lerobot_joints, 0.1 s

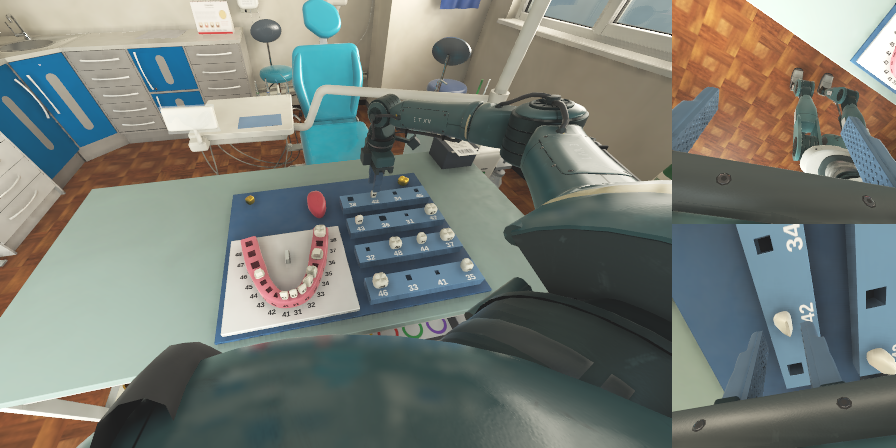R joints 81 55 -93 68 -91 78 -57, 532 -420 83, 0 0 -100, -94 33 0, 31. L joints 157 56 -122 97 -53 112 -142, 361 321 471, 0 0 -100, 0 -100 0, 110. Torso joints 472. Base. Head -30 48. Camera 97 -39 538, 58 -33 -74, -50 -87 0
{"right_j1.pos": 80.7, "right_j2.pos": 54.7, "right_j3.pos": -93.3, "right_j4.pos": 68.3, "right_j5.pos": -91.1, "right_j6.pos": 77.9, "right_j7.pos": -56.9, "right_grip.pos": 28, "left_j1.pos": 156.7, "left_j2.pos": 55.8, "left_j3.pos": -122.1, "left_j4.pos": 96.5, "left_j5.pos": -52.7, "left_j6.pos": 111.8, "left_j7.pos": -142.2, "left_grip.pos": 100, "t1.pos": 472.0, "forward.pos": 0.0, "left.pos": 0.0, "turn_left.pos": 0.0, "pan.pos": -30.1, "tilt.pos": 48.1}

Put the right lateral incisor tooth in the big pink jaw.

{"right_j1.pos": 78.6, "right_j2.pos": 53.4, "right_j3.pos": -93.5, "right_j4.pos": 66.6, "right_j5.pos": -91.4, "right_j6.pos": 75.7, "right_j7.pos": -57.2, "right_grip.pos": 28, "left_j1.pos": 156.7, "left_j2.pos": 55.8, "left_j3.pos": -122.1, "left_j4.pos": 96.5, "left_j5.pos": -52.7, "left_j6.pos": 111.8, "left_j7.pos": -142.2, "left_grip.pos": 100, "t1.pos": 472.0, "forward.pos": 0.2, "left.pos": 0.0, "turn_left.pos": 0.0, "pan.pos": -29.9, "tilt.pos": 48.0}
